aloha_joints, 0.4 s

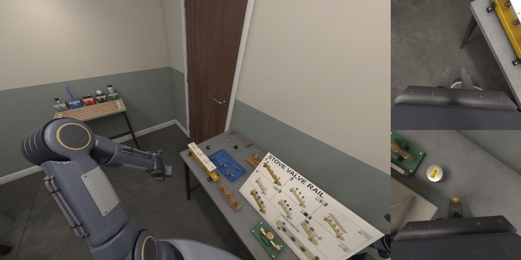R joints 48 41 -18 80 30 36 -79, 378 -638 66, 31 -2 -95, -7 -100 0, 23. L joints 26 23 15 128 -86 25 77, 415 295 133, 35 10 -93, 26 -97 -1, 24. Torso joints 573. Base. Head 15 39. Camera 55 21 798, 75 20 -62, 26 -97 0
[0.453, 0.400, 0.266, 2.233, -1.493, 0.430, 1.344, 0.21, 0.841, 0.713, -0.318, 1.395, 0.522, 0.631, -1.380, 0.21, 0.573, 0.000, 0.000, 0.000, 0.261, 0.673]

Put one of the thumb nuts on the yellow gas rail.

[0.453, 0.402, 0.266, 2.233, -1.495, 0.430, 1.345, 0.21, 0.640, 0.639, -0.417, 1.331, 0.431, 0.775, -1.217, 0.00, 0.573, 0.000, 0.000, 0.000, 0.261, 0.673]
